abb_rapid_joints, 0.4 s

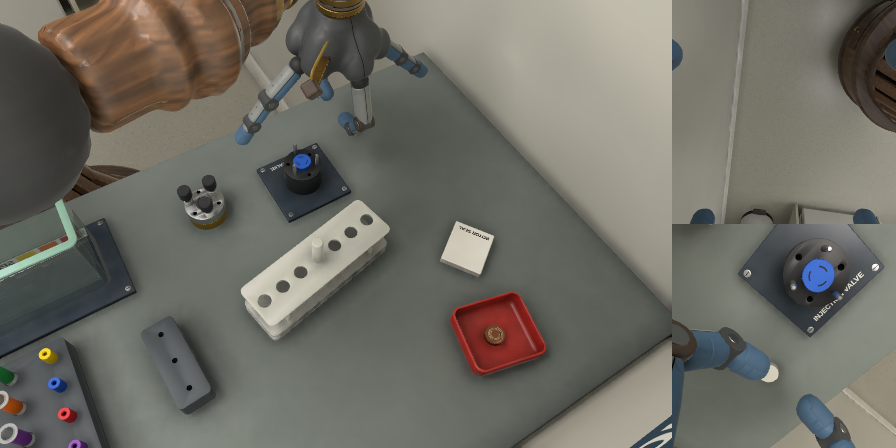R joints 29 101 -101 101 99 -78 -52, 668 -56 98, 0 -1 -100, -52 85 0, 36, tips 0 -28 163, 146 0 157, 0 28 163, -146 0 158. L joints -103 -66 103 136 82 -116 144, 468 357 109, 0 0 -100, 0 -100 0, 195, tips 0 110 179, 110 0 179, 0 -110 179, -110 0 179. Torso joints 263. Base. Camera 688 -595 688, -1 50 -86, 100 6 2
T_ROB_R: MoveAbsJ [29.1,100.9,-101.0,100.7,98.8,-77.8,-51.9], vmax, fine, tool0;
T_ROB_R: g_MoveTo 36.3;
T_ROB_R: Set_thumb [0.0,-28.1,163.0];
T_ROB_R: Set_index [145.7,0.1,157.3];
T_ROB_R: Set_middle [0.3,27.8,163.0];
T_ROB_R: Set_ring [-145.9,-0.1,157.7];
T_ROB_L: MoveAbsJ [-102.6,-66.3,103.2,136.1,81.8,-115.5,144.0], vmax, fine, tool0;
T_ROB_L: g_MoveTo 195.4;
T_ROB_L: Set_thumb [0.0,109.8,178.8];
T_ROB_L: Set_index [109.8,0.0,178.8];
T_ROB_L: Set_middle [0.0,-109.8,178.8];
T_ROB_L: Set_ring [-109.8,0.0,178.8];
Set_torso [263.3];
Set_base [0.0,0.0,0.0];

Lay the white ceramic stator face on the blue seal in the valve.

T_ROB_R: MoveAbsJ [22.0,98.4,-104.0,92.3,97.9,-75.8,-30.8], vmax, fine, tool0;
T_ROB_R: g_MoveTo 37.1;
T_ROB_R: Set_thumb [0.0,-28.4,163.3];
T_ROB_R: Set_index [145.7,0.1,157.2];
T_ROB_R: Set_middle [0.3,28.4,163.0];
T_ROB_R: Set_ring [-145.9,-0.1,157.8];
T_ROB_L: MoveAbsJ [-102.6,-66.3,103.3,136.2,81.8,-115.5,144.1], vmax, fine, tool0;
